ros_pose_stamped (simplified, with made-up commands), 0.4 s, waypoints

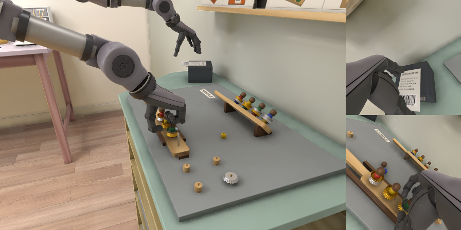R 315 -476 46, 3 -2 -100, 100 5 3, 17, tips 15 25 108, 23 68 110, 5 45 68, -11 40 66, -27 37 59. L 625 -27 131, 0 0 -100, -100 0 0, 96, tips 15 12 123, 26 -105 124, 5 -106 125, -16 -106 122, -40 -102 103. Base. Camera 97 -961 351, 39 81 -45, 90 -44 -2
right_pose: {position: {x: 0.3150, y: -0.4759, z: 0.0463}, orientation: {x: 0.688, y: 0.726, z: 0.004, w: 0.018}}
right_gripper: {position: 0.0169}
right_thumb: {thumb_x: 0.0152, thumb_y: 0.0248, thumb_z: 0.1082}
right_index: {index_x: 0.0228, index_y: 0.0681, index_z: 0.1099}
right_middle: {middle_x: 0.0050, middle_y: 0.0454, middle_z: 0.0684}
right_ring: {ring_x: -0.0113, ring_y: 0.0400, ring_z: 0.0658}
right_little: {little_x: -0.0270, little_y: 0.0373, little_z: 0.0590}
left_pose: {position: {x: 0.6253, y: -0.0275, z: 0.1312}, orientation: {x: -0.707, y: 0.707, z: -0.001, w: 0.000}}
left_gripper: {position: 0.0960}
left_thumb: {thumb_x: 0.0150, thumb_y: 0.0120, thumb_z: 0.1231}
left_index: {index_x: 0.0259, index_y: -0.1054, index_z: 0.1244}
left_middle: {middle_x: 0.0050, middle_y: -0.1062, middle_z: 0.1253}
left_ring: {ring_x: -0.0161, ring_y: -0.1063, ring_z: 0.1217}
left_little: {little_x: -0.0397, little_y: -0.1020, little_z: 0.1032}
base: {forward: 0.0000, left: 0.0000, turn_left: 0.000}

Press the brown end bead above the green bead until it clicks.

right_pose: {position: {x: 0.3130, y: -0.4758, z: 0.0586}, orientation: {x: 0.690, y: 0.724, z: -0.003, w: 0.002}}
right_gripper: {position: 0.0103}
right_thumb: {thumb_x: 0.0162, thumb_y: 0.0279, thumb_z: 0.1077}
right_index: {index_x: 0.0228, index_y: 0.0640, index_z: 0.1084}
right_middle: {middle_x: 0.0050, middle_y: 0.0435, middle_z: 0.0730}
right_ring: {ring_x: -0.0113, ring_y: 0.0400, ring_z: 0.0643}
right_little: {little_x: -0.0274, little_y: 0.0375, little_z: 0.0584}
left_pose: {position: {x: 0.6225, y: -0.0254, z: 0.1303}, orientation: {x: -0.707, y: 0.707, z: 0.000, w: 0.000}}
base: {forward: 0.0001, left: 0.0001, turn_left: 0.000}
